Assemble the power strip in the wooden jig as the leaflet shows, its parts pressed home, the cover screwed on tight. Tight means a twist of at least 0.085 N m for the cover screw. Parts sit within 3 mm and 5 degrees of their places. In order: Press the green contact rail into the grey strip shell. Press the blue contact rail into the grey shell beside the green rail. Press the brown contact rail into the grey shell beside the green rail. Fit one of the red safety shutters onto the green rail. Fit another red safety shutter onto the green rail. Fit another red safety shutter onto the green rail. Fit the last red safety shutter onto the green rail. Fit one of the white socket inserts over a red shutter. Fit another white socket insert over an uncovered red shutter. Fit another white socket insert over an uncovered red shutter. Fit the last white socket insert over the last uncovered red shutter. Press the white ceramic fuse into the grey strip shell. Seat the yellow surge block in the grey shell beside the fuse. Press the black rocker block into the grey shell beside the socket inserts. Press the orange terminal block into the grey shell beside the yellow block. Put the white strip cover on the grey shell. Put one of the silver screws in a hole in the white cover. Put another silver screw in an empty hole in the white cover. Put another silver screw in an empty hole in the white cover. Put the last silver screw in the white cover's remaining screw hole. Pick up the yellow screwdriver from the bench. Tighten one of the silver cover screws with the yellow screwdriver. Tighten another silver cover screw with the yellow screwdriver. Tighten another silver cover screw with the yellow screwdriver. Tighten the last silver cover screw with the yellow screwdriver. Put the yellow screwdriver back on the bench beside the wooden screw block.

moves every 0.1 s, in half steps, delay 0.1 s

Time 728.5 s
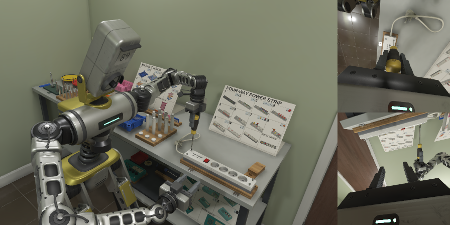C527 R533663435563500578422501563051e436641363 L541648515500600500564500577033e511611579

L500496500500496500500e506508497
L500490500500484500500
L500492498500448500500
L500496498500412500500
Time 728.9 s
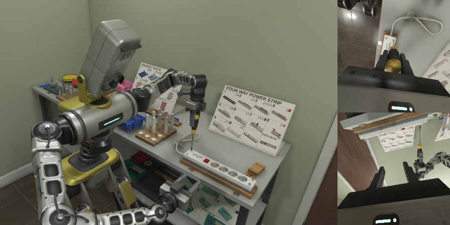C527 R533663435563500578422501563051e436641363 L541647515500600500549500587033e512612579

L500500500500398500500
L502500500500394500500
L500500498500394500500
L500498498500394500500
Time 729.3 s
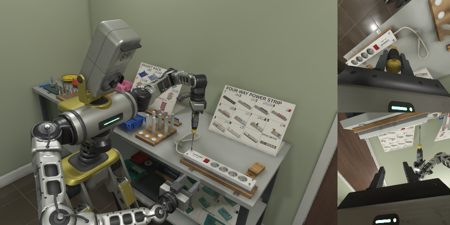C527 R533663435563500578422501563051e436641363 L541647515500600500473500596033e512611579

L500498500500394500500
L502500500500394500500e502506502
L502500500500394500500
L502500500500392500500
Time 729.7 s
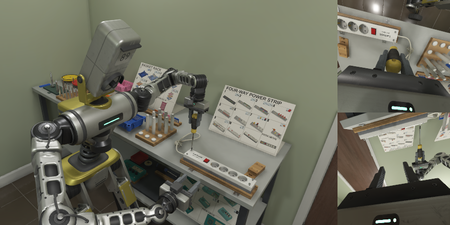C527 R533663435563500578422501563051e436642363 L541647515501600500412500547033e513611578

L500500500500392500500
L500500500500394500500
L500500500500394500500
L500498502498394500500
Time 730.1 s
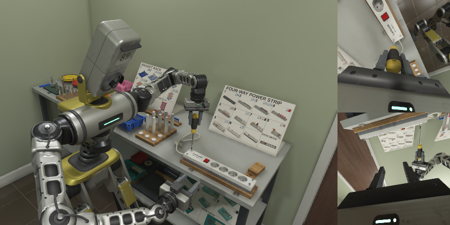C527 R533663435563500578422501563051e436641363 L541647515500600501405500469033e513610578

L500498502498394500500
L500500500500400500500e500498500
L502508500500438500500
L500512500500478500500
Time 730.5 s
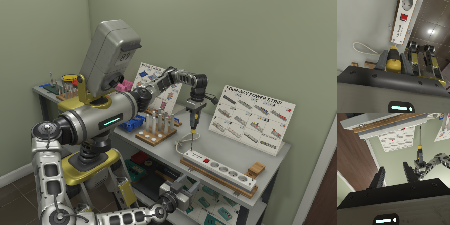C527 R533663435563500578422501563051e436641363 L541648515500600500444500417033e512609579

L498508500
hold
hold
L500506502502532500500
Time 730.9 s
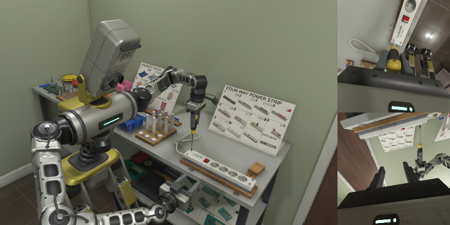C527 R533663435563500578422501563051e436641363 L541648515501600500446500416033e511609579

L500506500502564500500
L500504500502576500500
L500504502502576502500
L500504502500576500500
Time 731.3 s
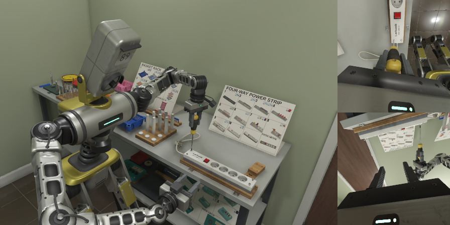C527 R533663435563500578422501563051e436642363 L541648515500600500412500453033e511609579

L500504502502576500500e504510499
L500504500502566500500
L500504500502554500500
L500504502502548500500
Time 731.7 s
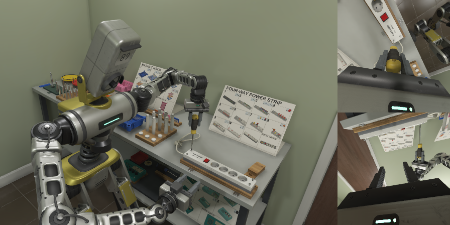C527 R533663435563500578422501563051e436642363 L541648515500600500400500499033e512610579

L500504502502546500500
L500504502502546500500
L500504502502548500500
L500504502502548500500
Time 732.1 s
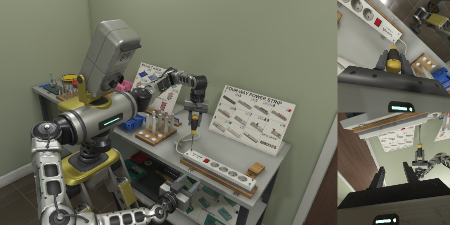C527 R533663435563500578422501563051e436642363 L541648515500600500406500533033e512610579

L500504502502546500500
L500504502502534500500
L500504502502522500500
L500504502502518500500
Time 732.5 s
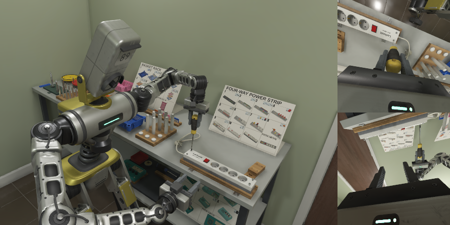C527 R533663435563500578422501563051e436642363 L541648515500600500417500555033e512610579

L500504502502518500500
L500504502502516500500
L500504502502516500500
L500504502500516500500
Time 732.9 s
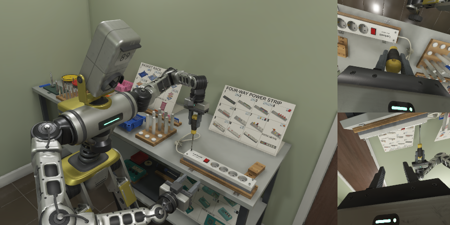C527 R533663435563500578422501563051e436642363 L541648515500600500424500565033e512610579

L500504502500516500500
L500504500502516500500
L500502500502516500500
L500502500502516500500
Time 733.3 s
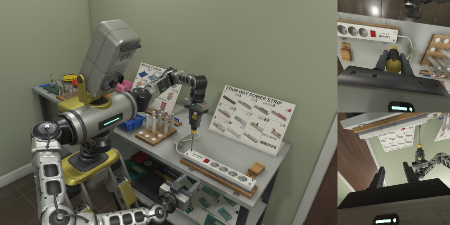C527 R533663435563500578422501563051e436642363 L541648515500600500431500573033e512610579

L500502502500520500500
L500502502500530500500
L500502500502540500500
L500502500502546500500
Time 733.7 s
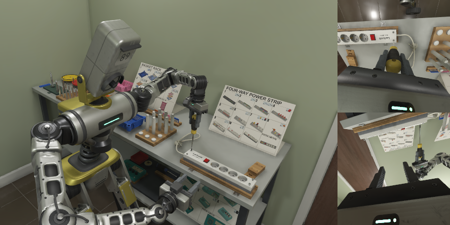C527 R533663435563500578422501563051e436642363 L541648515500600500448500586033e512610579

L500502502500546500500
L500502502500546500500
L500502500502544500500
L500502500502536500500
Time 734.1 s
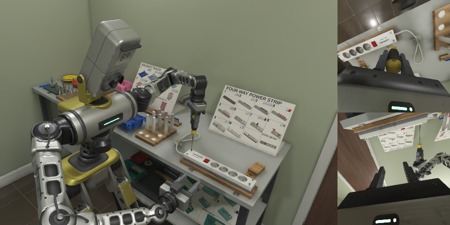C527 R533663435563500578422501563051e436641363 L541648515500600500479500598033e512610579

L500502502500524500500
L500502502500520500500
L500500500500496500500
hold
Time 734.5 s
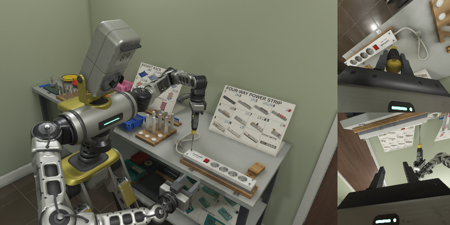C527 R533663435563500578422501563051e436642363 L541648515500600499487501599033e511610579

hold
hold
hold
L500502500500516500500
L500504500500530500500
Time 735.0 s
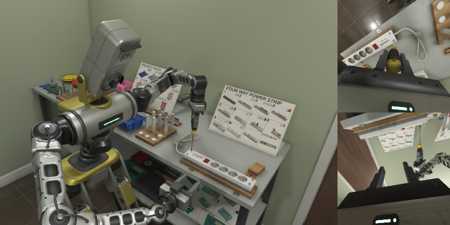C527 R533663435563500578422501563051e436641363 L541648515500600500490500599033e511610579

L500504500500524500500
hold
hold
L500502500500494500500
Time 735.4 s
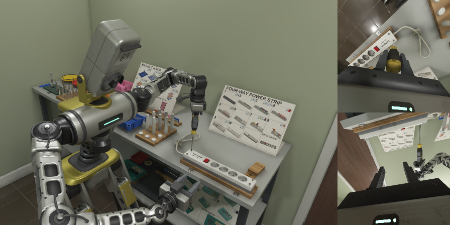C527 R533663435563500578422501563051e436642363 L541648515500600500499500600033e511610579

L500500500500486500500
L500494500500488500500
L500486500500494500500
L502476498500494500500
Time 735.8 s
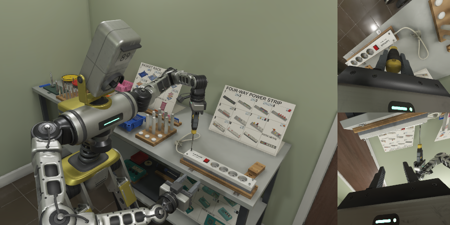C527 R533663435563500578422501563051e436642363 L541647515500600500491500600033e512610579

L505470495500488500500
L510474490500470500500
L518480485500450500500
L525484480500434500500
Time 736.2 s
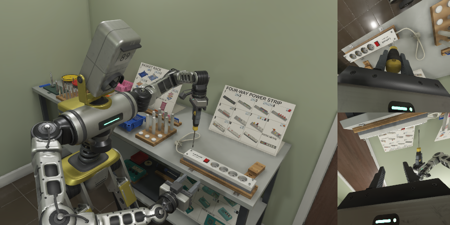C527 R533663435563500578422501563051e436641363 L543642513500600500469500595033e517612576

L528488475500426500500
L528492473500420500500
L530494475500420500500
L529494477500426500500e533508470
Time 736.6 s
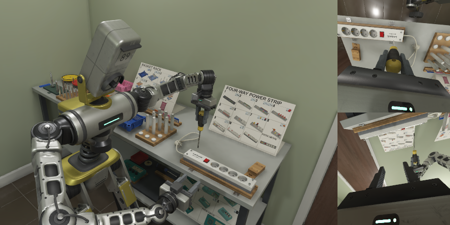C527 R533663435563500578422501563051e436641363 L549640507500600500422500563033e527616568

Re500496500 L525496478502432500500e526498475
L525496478500430498500e522494476
Re500500498 L528496475500424498500e522496476
L530498473500420500500e524496472
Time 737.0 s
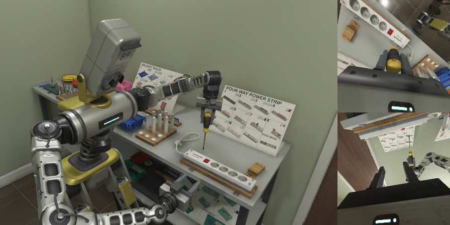C527 R533663435563500578422501563051e436641363 L555639502500600500401500513033e532615563

L532498472500418500500e523494470
L530498473500418500500
L530498473500418498500
L532500472500418498500
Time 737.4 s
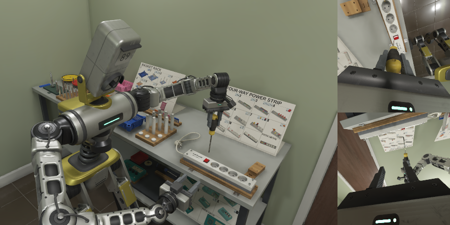C527 R533663435563500578422501563051e436641363 L561638496500600501412501453033e537615556

L532502472500418500500
L532502472500418500500
L531500470500420498500e515488471
L533500470500420498500e512480476
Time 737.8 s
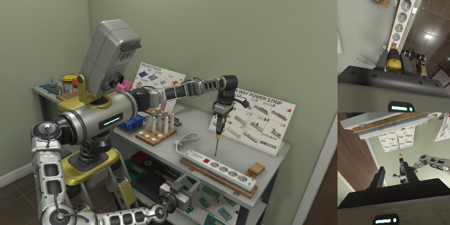C527 R533663435563500578422501563051e436641363 L568639490500600501455501411033e541614549

L534500472498418498500e513482471
L533502470498418500500e515488467
L533502470500418500500e516492463
L535502470500418498500e514484463
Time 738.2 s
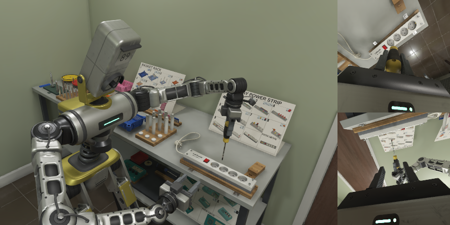C527 R533663435563500578422501563051e436641363 L576639483499600501516501401033e544611541

L535504470500418498500e511484468
L535502468500418498500e512488462
L537504467500420500500e513492455
L539504467500420500500e511494456
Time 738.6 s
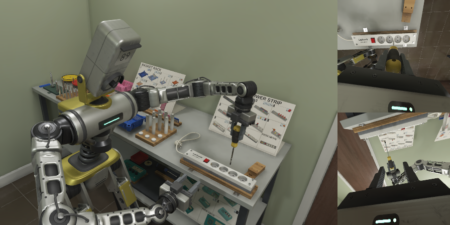C527 R533663435563500578422501563051e436641363 L584640476499600501570501428033e547608533

L539504465500418498500e509494456
L540506463500418498500e509494448
L544508460500420498500e508496440
L544508460500426498500e505494436
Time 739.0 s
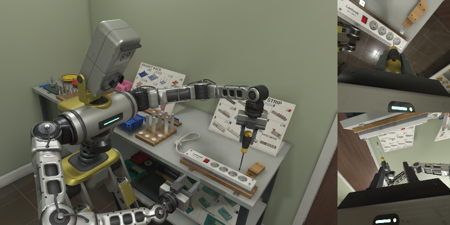C527 R533663435563500578422501563051e436641363 L593641468499600500598501482033e549607521

L542510462500436498500
L539508467500452498500
L532508472500470500500
L521506480500486498500
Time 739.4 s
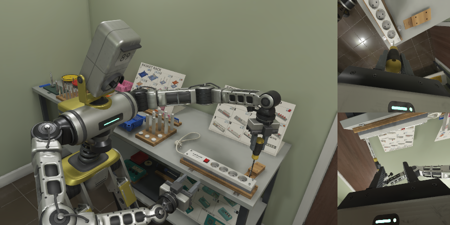C527 R533663435563500578422501563051e436641363 L601643460499600500598501520033e548606506

L511502492
L502500500500500500500
hold
L500498498500500500500
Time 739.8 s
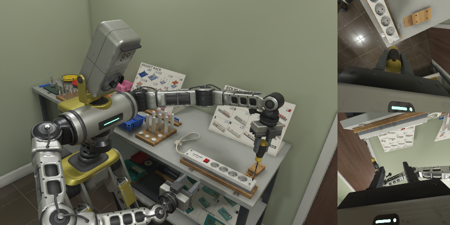C527 R533663435563500578422501563051e436641363 L602644459500600500598500521033e548606504

L500498500
hold
hold
L500500500
hold
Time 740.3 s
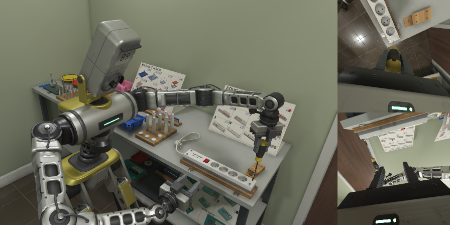C527 R533663435563500578422501563051e436641363 L602644459500600500598500522033e548605504

hold
L506502513500492500500
L512506524500484500500
L512506524500486500500
L509504515500492500500
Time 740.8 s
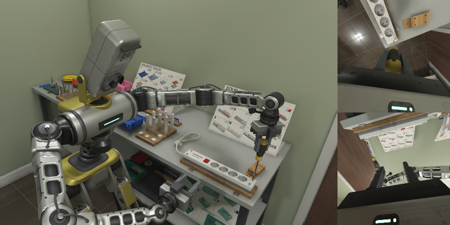C527 R533663435563500578422501563051e436641363 L604645463500600500596500529033e548606506

L503504508500496500500
L500508502
L500512500
L500512500
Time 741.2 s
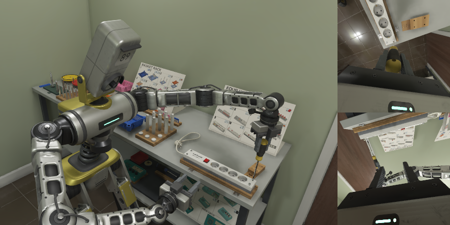C527 R533663435563500578422501563051e436641363 L604646464500600500595500531033e549607507

hold
L500506500
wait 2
L502506500500544500500
L502506500500590500500
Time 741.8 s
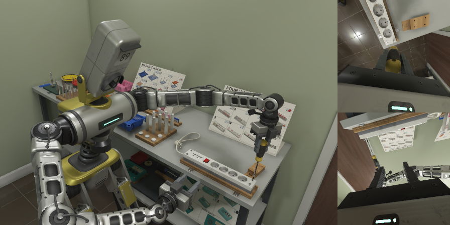C527 R533663435563500578422501563051e436641363 L604647464500600500596500527033e549607507

L502506500500606500500
L502506500500608500500e502496498
L502506500500610500500
L502506500500610500500
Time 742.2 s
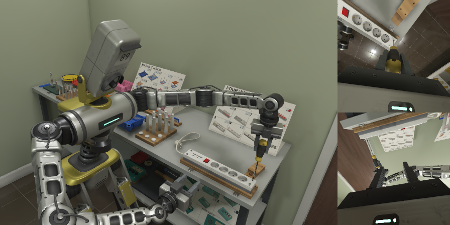C527 R533663435563500578422501563051e436641363 L605647464500600500587500451033e549607507

L502506500502608500500
L502506500502608500500
L500504500500608500500e502496500
L500504500500608500500
